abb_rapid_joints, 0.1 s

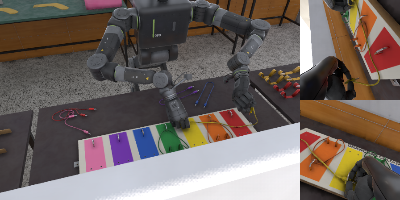R joints 78 32 -75 90 47 -60 71, 623 -69 21, 2 34 -94, 100 -6 0, 0, tips 17 35 107, 19 56 109, 6 43 74, -10 40 66, -21 39 60. L joints 90 42 -89 93 25 -40 -4, 703 175 109, 79 37 -50, -42 91 0, 1, tips 17 -34 107, 19 -55 108, 7 -45 63, -10 -43 56, -22 -42 51. Torso joints 191. Base. Camera 1251 -389 748, -74 19 -65, 26 96 -1
T_ROB_R: MoveAbsJ [78.0,32.3,-74.8,90.5,47.3,-60.3,71.4], vmax, fine, tool0;
T_ROB_R: g_MoveTo 0.0;
T_ROB_R: Set_thumb [17.5,34.8,106.8];
T_ROB_R: Set_index [18.9,56.1,108.7];
T_ROB_R: Set_middle [6.3,43.2,74.4];
T_ROB_R: Set_ring [-9.7,40.2,65.7];
T_ROB_R: Set_little [-21.4,39.0,59.7];
T_ROB_L: MoveAbsJ [90.4,41.6,-89.3,93.4,25.4,-39.8,-4.0], vmax, fine, tool0;
T_ROB_L: g_MoveTo 0.8;
T_ROB_L: Set_thumb [17.3,-34.5,106.7];
T_ROB_L: Set_index [18.5,-55.5,108.4];
T_ROB_L: Set_middle [6.5,-45.1,62.9];
T_ROB_L: Set_ring [-10.1,-43.1,55.7];
T_ROB_L: Set_little [-21.9,-41.6,51.3];
Set_torso [190.9];
Set_base [0.0,0.0,0.0];

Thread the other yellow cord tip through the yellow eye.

T_ROB_R: Set_thumb [17.5,36.3,104.8];
T_ROB_R: Set_index [18.9,53.3,106.1];
T_ROB_R: Set_middle [6.3,43.2,72.4];
T_ROB_R: Set_ring [-9.7,40.2,64.7];
T_ROB_R: Set_little [-21.4,39.0,58.2];
T_ROB_L: g_MoveTo 0.2;
T_ROB_L: Set_thumb [18.0,-40.7,104.0];
T_ROB_L: Set_index [19.5,-49.0,104.6];
T_ROB_L: Set_middle [6.5,-44.4,62.7];
T_ROB_L: Set_ring [-10.2,-43.4,55.4];
T_ROB_L: Set_little [-21.2,-40.7,51.4];
